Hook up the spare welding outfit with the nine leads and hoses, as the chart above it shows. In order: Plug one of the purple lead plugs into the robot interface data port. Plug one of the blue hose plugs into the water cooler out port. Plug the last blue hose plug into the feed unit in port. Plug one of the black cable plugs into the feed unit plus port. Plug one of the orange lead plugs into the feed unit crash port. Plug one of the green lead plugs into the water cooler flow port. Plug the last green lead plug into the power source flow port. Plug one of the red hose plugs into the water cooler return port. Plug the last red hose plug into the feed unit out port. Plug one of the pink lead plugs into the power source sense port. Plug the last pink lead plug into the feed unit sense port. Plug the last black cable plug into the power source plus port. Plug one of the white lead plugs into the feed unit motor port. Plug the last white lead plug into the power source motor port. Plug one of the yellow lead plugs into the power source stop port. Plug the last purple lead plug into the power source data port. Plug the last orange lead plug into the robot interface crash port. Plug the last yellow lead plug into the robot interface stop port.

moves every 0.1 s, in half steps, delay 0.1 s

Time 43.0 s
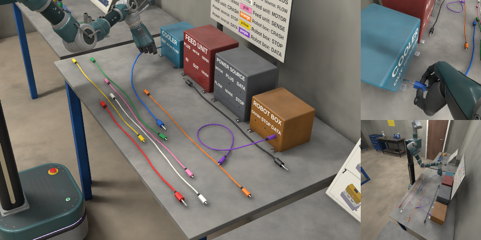C534 R471735724522589541544528415004t518533606i518559608m506545563r490544555l478542551e408689654

hold
R505500504500498500500
R514502509498494499500
R517500512
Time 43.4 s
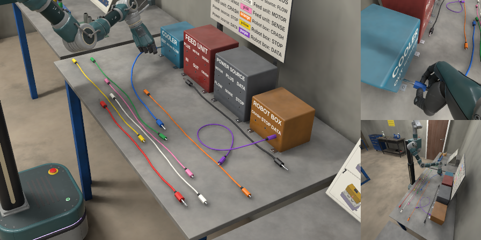C534 R472735724522589540544528415004t518533606i518559608m506545563r490544555l478542551e408689654

R513498511
R506498506
hold
hold
